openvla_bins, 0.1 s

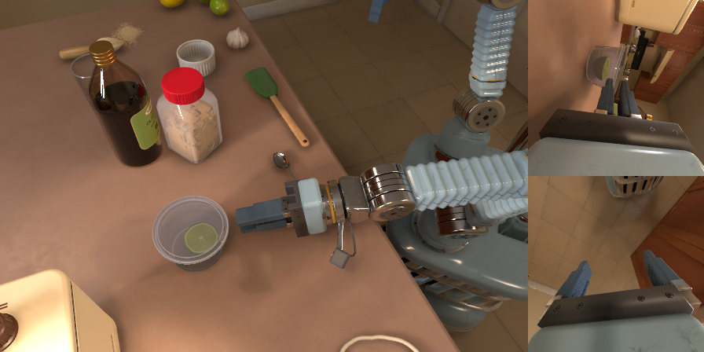R 320 -466 1094, 0 59 81, -40 74 -54, 94. L -29 70 628, -97 21 10, -20 -56 -80, 13. Camera 1534, 0 -59 -81

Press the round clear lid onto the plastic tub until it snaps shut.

128 128 128 128 128 128 255 128 124 123 129 131 126 1
